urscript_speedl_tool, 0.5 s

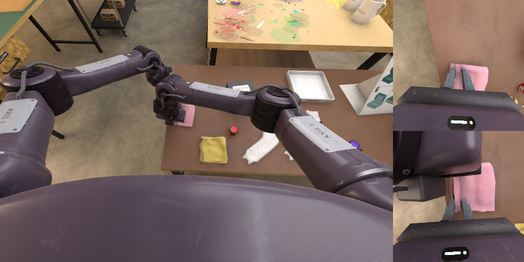R -101 631 381, -1 93 37, 99 7 -15, 18. L -89 633 458, 26 96 7, 95 -24 -22, 17. Base. Camera 657, 0 89 45, 100 0 0

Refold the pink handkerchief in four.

speedl(in_tool([0.009, 0.001, -0.060, 0.02, 0.00, -0.01]), a=5) # right
rq_move(189) # right
speedl(in_tool([0.000, 0.006, -0.058, 0.00, 0.00, 0.00]), a=5) # left
rq_move(196) # left
set_base([0.000, 0.000, 0.000])
